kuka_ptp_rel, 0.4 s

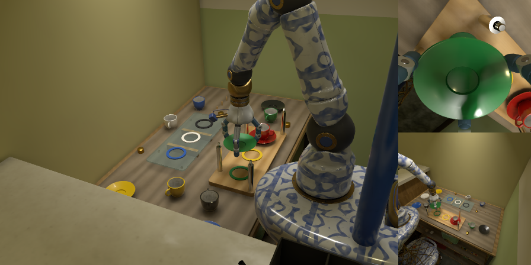R joints 0 16 -27 134 14 32 40, 352 -135 167, 1 0 -100, 21 -98 0, 100, tips 0 -62 147, 48 28 147, -48 28 147. Torso joints 576. Base. Camera -23 793 839, 42 -74 -53, -89 -45 -7

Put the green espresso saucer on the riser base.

PTP_REL {A1 8.40, A2 11.00, A3 8.83, A4 1.31, A5 10.64, A6 -11.99, A7 -10.09}
GRIP(84.7)
